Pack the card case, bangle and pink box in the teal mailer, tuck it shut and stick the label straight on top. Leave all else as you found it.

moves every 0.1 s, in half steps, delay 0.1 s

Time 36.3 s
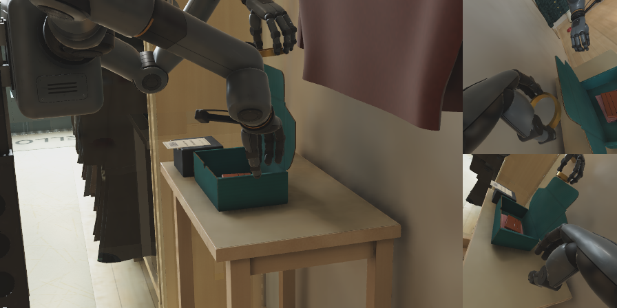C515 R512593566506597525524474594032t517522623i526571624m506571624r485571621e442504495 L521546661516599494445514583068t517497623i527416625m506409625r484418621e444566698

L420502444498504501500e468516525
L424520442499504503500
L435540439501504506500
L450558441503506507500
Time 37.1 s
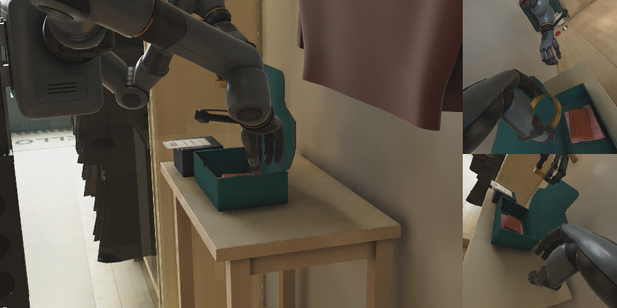C515 R511593566506597525524474594032t517522623i526571624m506571624r485571621e442504495 L499564638508600495450508586068t517497623i527416625m506409625r484418621e432577701

L508598474503508507500e477528484
L508596479502506505500
L507596482502504505500t501489500r500501500
L505594487502504504500
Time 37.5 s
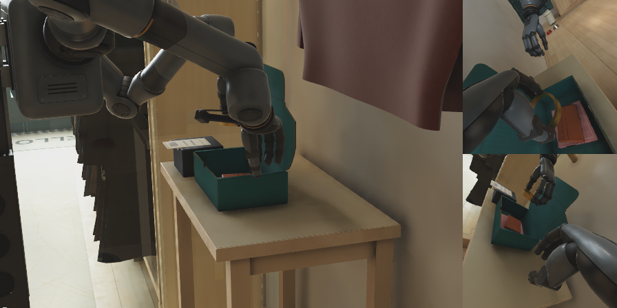C515 R512593566506597525524474594032t517522623i526571624m506571624r485571621e441504495 L501588632502600498454503589068t517497623i527416625m506409625r484418621e426584697

L503584492501504502500
L501566497500504500500
L499542498
hold
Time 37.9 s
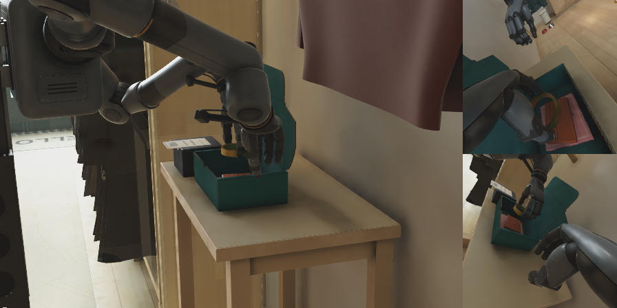C515 R512593566506597525524474594032t517522623i526571624m506571624r485571621e441504495 L501603631501600498457502590068t517497623i527416625m506409625r484419621e421586697

L500502500
hold
hold
L498522501
L498546501
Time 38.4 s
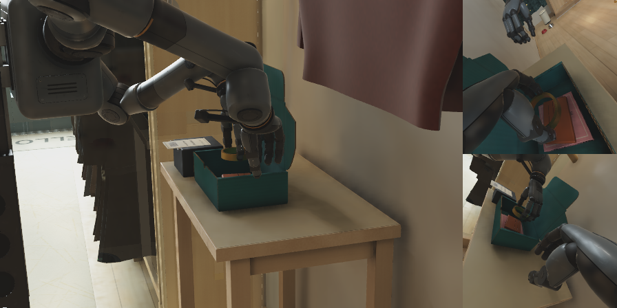C515 R512593566506597525524474594032t517522623i526571624m506571624r485571621e441504495 L501603631501600498457502590068t517497623i527416625m506409625r484419621e421587697

L498554501
L500548500
L500538500
L500528500t501491501i499508500
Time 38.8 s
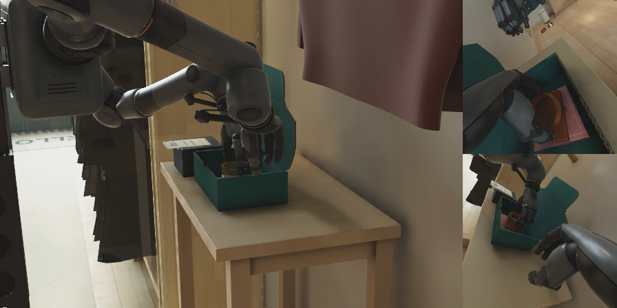C515 R512593566506597525524474594032t517522623i526571624m506571624r485571621e441504495 L501613631501600498457502590068t516497623i527416625m506409625r484419621e418588696

L500516500t500497500i500503500
Lt500501500i500499500m500499500r500499500
L498506501t500501500i500499500m500498500r500498500
Lt500502500i500498500m500497500r500497500
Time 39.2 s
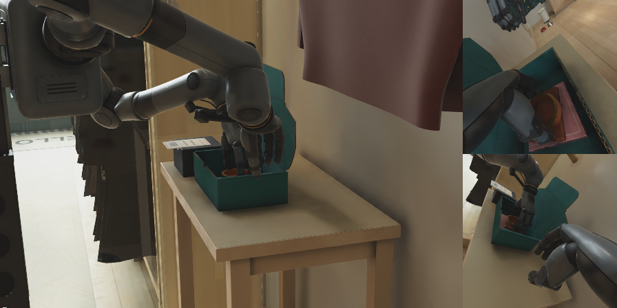C515 R511593566506597525524474594032t517522623i526571624m506571624r485571621e441504495 L501617631501600498457502590070t516498623i527415625m506409625r484419621e417589696

Lt500503500i500498500m500496500r500497500
R501500502 Lt500506500i501493500m500493500r499493500
Lt501508500i501490500m500490500r499487500
Lt501507500m500490500r499488500
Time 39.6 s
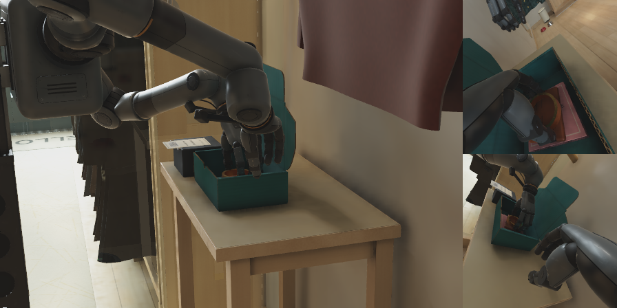C515 R511593566506597525524474594032t517522623i526571624m506571624r485571621e442504495 L501617631501600498457502590076t516500623i527411625m506405625r484414621e417589696

Lt501503500m500491500
L500500500m500494499
R499500498 L500478500t500498500m500503500e506498495
L500450500t500495500i500502500m500508500r500502500
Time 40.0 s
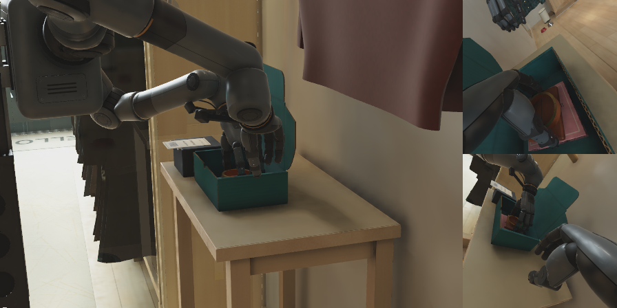C515 R512593567506597525524474594032t517522623i526571624m506571624r485571621e442504495 L501617631501600498457502590091t517507623i528403625m506395625r483403621e417589696

L498424496499492498500t500490500i499508500m500513500r501508500
L498414495499480498500t500487500i499512500m500512500r501511500
L499418487498470496500t500487500i499511500m500512500r501511500
L497436479499466494500t500487500i499511500m500512500r501511500
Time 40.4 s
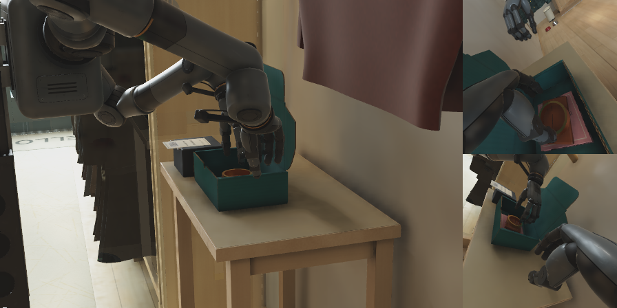C515 R511593566506597525524474594032t517522623i526571624m506571624r485571621e441504495 L501603631502600498450503587071t517497623i527411625m506407624r484410621e419588696

L498456470499464494500t500487500i499512500m500512500r501512500
L495470465498464496500t500489500i499512500m500512500r501512500
L496480467498464496500t500492500i500505500m500511500r500505500
L494486472499464494500t500499500i500504500m500505500r500504500
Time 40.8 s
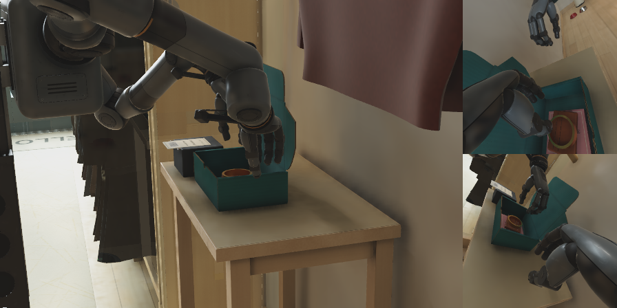C515 R511593566506597525524474594032t517522623i526571624m506571624r485571621e441504495 L500592624507600498427506568038t517480623i526427625m506424625r485426621e420590690

L494488481499464494500t500498500m500503500
L493488490498464495500i500504500
L492490501498464495500t500499500i500501500
R501500502 L490490511497462493500t500499500
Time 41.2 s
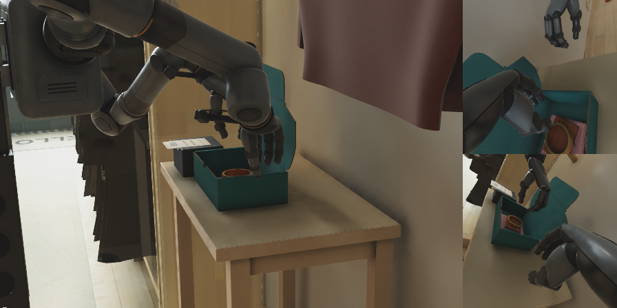C515 R511593566506597525524474594032t517522623i526571624m506571624r485571621e441504495 L499589621511599499413510549033t517478624i526430625m506428625r485428621e419592686

L489490520499464492500i500499500
L490490526499464494500
L491490528498464495500
R499500498 L490488531498464495500
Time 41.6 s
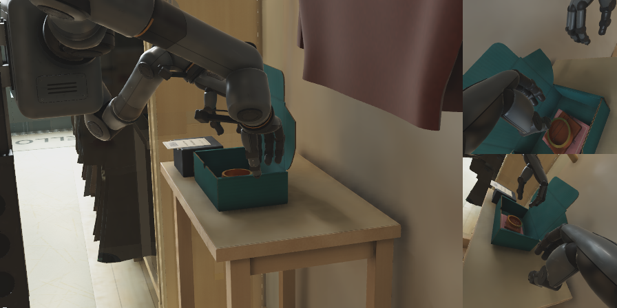C515 R512593567506597525524474594032t517522623i526571624m506571624r485571621e442504495 L497587625516599501404515523032t517478624i526430625m506429625r485428621e415594683

L489488534499464494500
L485486535499464492500
L483482536499466492500
L481480537499466492500
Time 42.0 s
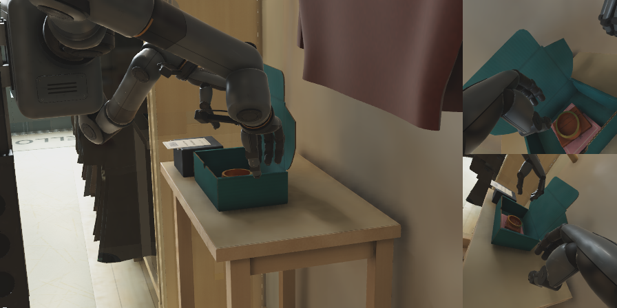C515 R511593566506597525524474594032t517522623i526571624m506571624r485571621e441504495 L495584632520598504402521496032t517478624i526429625m506429625r485428621e412596681

L483482530497472493500
L486486522498480495500
L492492512501490497500
L498498505502496499500
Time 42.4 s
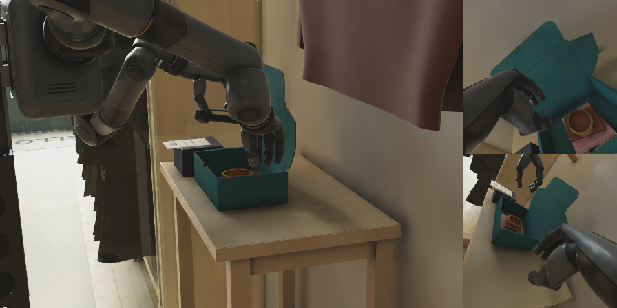C515 R511593566506597525524474594032t517522623i526571624m506571624r485571621e441504495 L492581638525597506406526476032t517478624i526429625m506429625r485428621e409597680

L501500502
hold
R501500502 B499500499
B492500492
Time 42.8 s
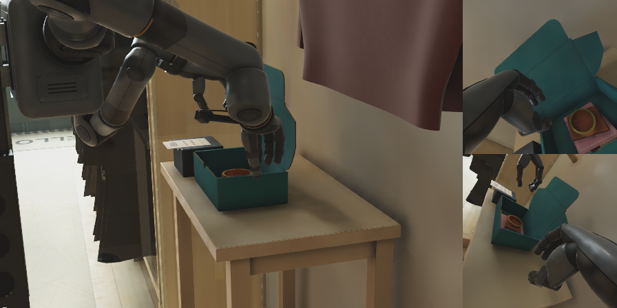C515 R511593566506597525524474594032t517522623i526571624m506571624r485571621e441504495 L491580639525597507407526474032t517478624i526429625m506429625r485428621e409597680

B478500479
R494498496 B463501464
R488494492 L488494492 B452502451
R488494492 B445503445
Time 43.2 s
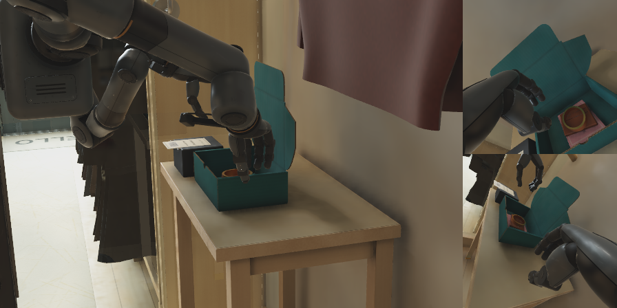C515 R503594558507597524529475592032t517522623i526571624m506571624r485571621e428504489 L486581632525597506406525479032t517478624i526429625m506429625r485428621e405597676

B441503444
B445503448
B451503455
B463502466
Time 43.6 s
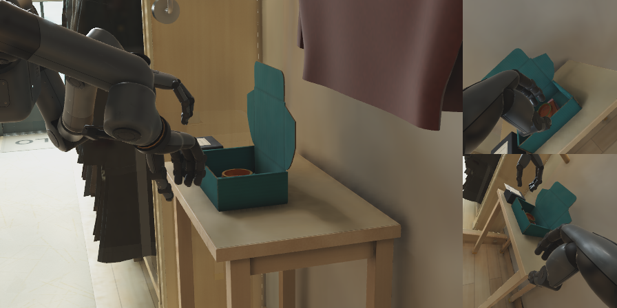C515 R469593533512597523543474586032t517522623i526571624m506571624r485571621e386504478 L464580608526597502404526494032t517478624i526429625m506429625r485428621e393597666

B478501482
hold
R511504506 L511504506
L509504505
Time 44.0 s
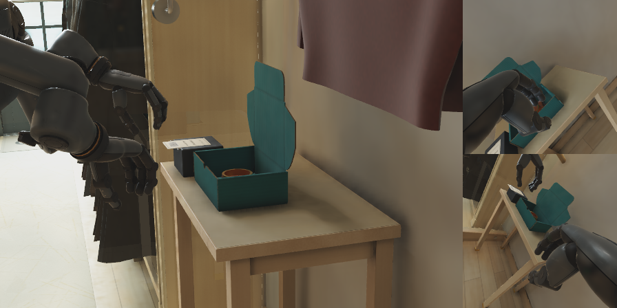C515 R453593524514596522549474583032t517522623i526571624m506571624r485571621e366504475 L453580599527596500404527501032t517478624i526429625m506429625r485428621e387597662

hold
hold
hold
hold
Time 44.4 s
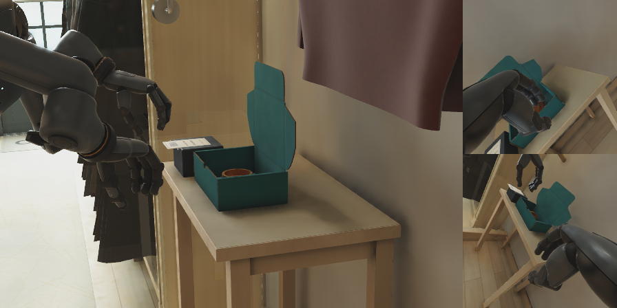C515 R454593525513597522549474583032t517522623i526571624m506571624r485571621e368504475 L455580600526597500403526501032t517478624i526429625m506429625r485428621e387597662

hold
R501502502 L501502502
R498510501e500510500 L498510501e500510500
R497524499e500526500 L497524499e502526499
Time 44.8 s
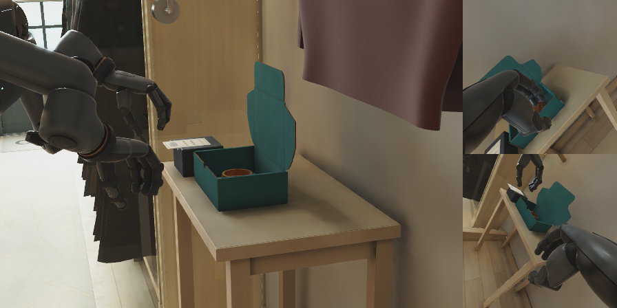C515 R455593525513597522549474583032t517522623i526571624m506571624r485571621e368504475 L455581601526597500403526501032t517478624i526429625m506429625r485428621e387597662

R500538500e498540501 L500538500e502540499
R502548499e502544499 L503548501e498544501
R502554499e506546499 L502554499e494546505
R500552500e506544499 L500552500e494544505
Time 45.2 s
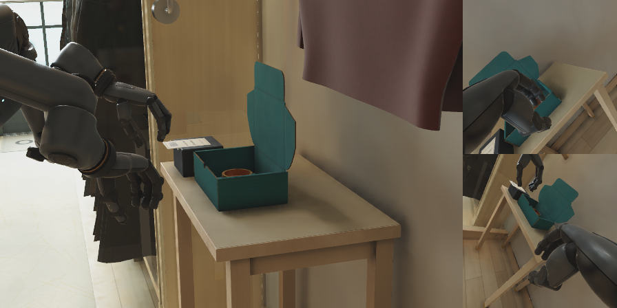C515 R454602525513597522549474583032t517522623i526571624m506571624r485571621e368514475 L455590600526597500403526501032t517478624i526429625m506429625r485428621e386607663

R498544501e502542499 L498544501e496542502
R500540500e500542500 L500540500e500542500
R500538500e498542501 L500540500e502542499
R500542500e500542500 L500542500e502542499
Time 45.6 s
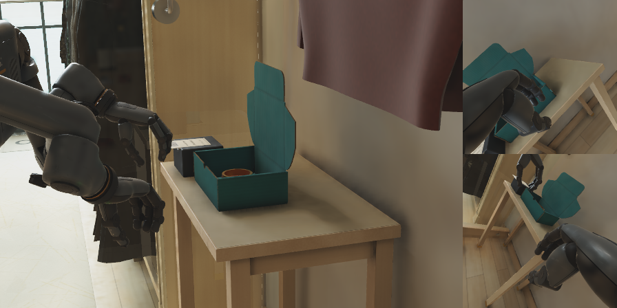C515 R454611525513597522549474583032t517522623i526571624m506571624r485571621e369521475 L455599600526597500403526501032t517478624i526429625m506429625r485428621e386614663

R500542500e500542500 L500542500e500542500
R500538500e498542501 L500538500e502540499
R500538500e498540501 L500538500e502540499
R500536500e496540502 L500534500e503540497
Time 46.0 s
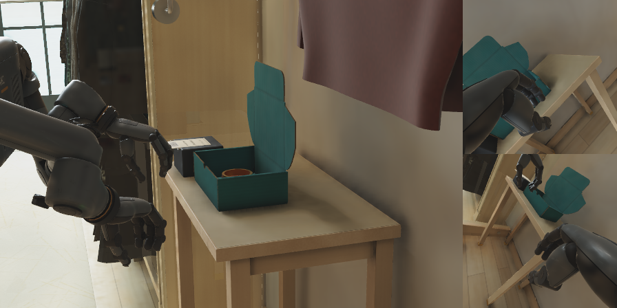C515 R454620525513597522549474583032t517522623i526571624m506571624r485571621e369530475 L455608600526597500403526501032t517478624i526429625m506429625r485428621e386623663

R501526502e492536501 L500524500e507536492
L500512500e506520495
hold
hold
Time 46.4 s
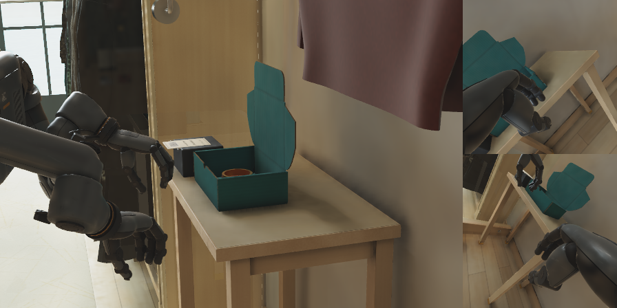C515 R455625525513597522549474583032t517522623i526571624m506571624r485571621e367537475 L455613600526597500403526501032t517478624i526429625m506429625r485428621e387630662

hold
hold
R500496500503506503500 L516484511501498497500t500502500i500498500m500499500r500499500
R502488499508512507500 L534464522499496494500
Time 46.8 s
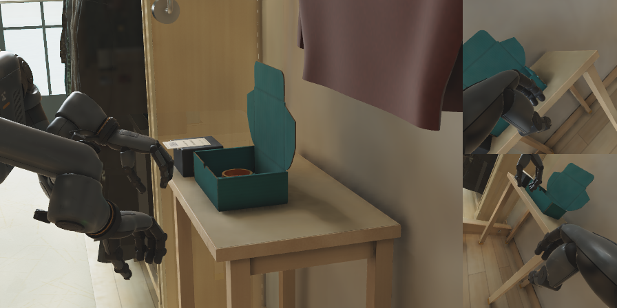C515 R455625525513597522549474583032t517522623i526571624m506571624r485571621e368537475 L455613600526597500403526501032t517478624i526429625m506429625r485428621e387630662

R504472500514518511500 L551448532500494491500t500501500
R508456499517522514500 L560440537501494488500
R511442500517526514500 L564434539501494488500e561470514
R511432500518528516500 L563430542500494489500e569460526
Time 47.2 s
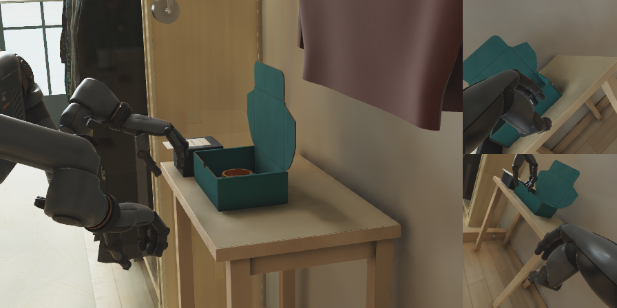C515 R455620525509595529561472574032t517522623i526571624m506571624r485571621e364536476 L465603606532595502405532497035t517479624i526428625m506428625r485427621e394627661

R512424501518530516500 L562426545499494492500e563460518
R512420503517528514500 L559428544499496492500
R512416503516528512500 L556426543499496492500
R512412503519530513500 L556424543498496495500
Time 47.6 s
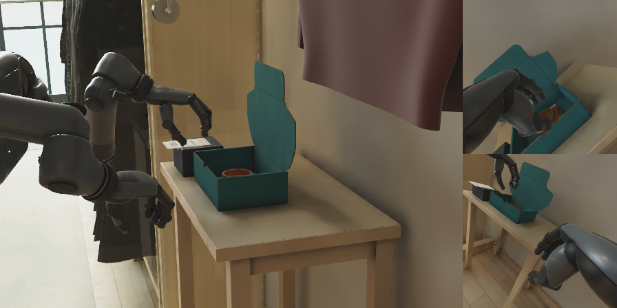C515 R458604526505592540578471556032t517522623i526571624m506571624r485571621e357534479 L478587616537593502408537493035t517479624i526428625m506428625r485427621e408619664

R518408505519530513500 L557422545496496495500
R521406508517530514500 L557424545496496495500
R527406516517530514500 L558426546493496494500
R534408527516528512500e504486505 L558428546491496495500
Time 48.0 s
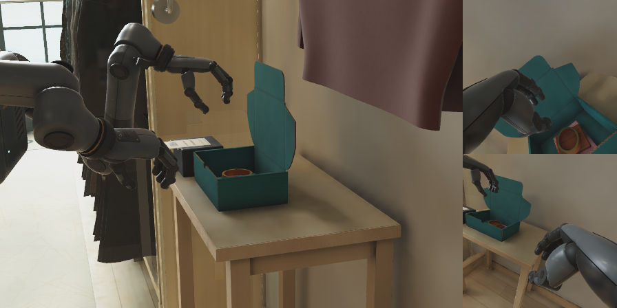C515 R461584527506587550591474533032t517522623i526571624m506571624r485571621e351531482 L491570625540592501409540490035t517479624i526428625m506428625r485427621e418610663

R542412536516526511500e522486499 L561430547491496495500
R553418544514524511500e537480494 L564432546489496494500
R559432553511520510500e556476493 L566438545486496493500
R565444561510514507500e568480491 L565448543484496494500
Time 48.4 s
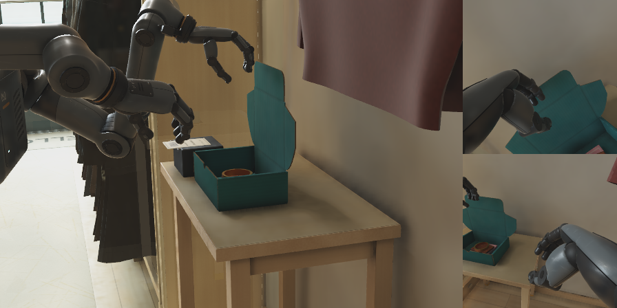C515 R470565534509582557597481512032t517522623i526571624m506571624r485571621e356526482 L504555635543590495410542484035t517479624i526428625m506428625r485427621e427599663

R568454568508510503500e583488489 L554470533486494493500
R572464573505508502500e599512482 L542492521488494492500
R573476575503504501500 L524504509
R575484574
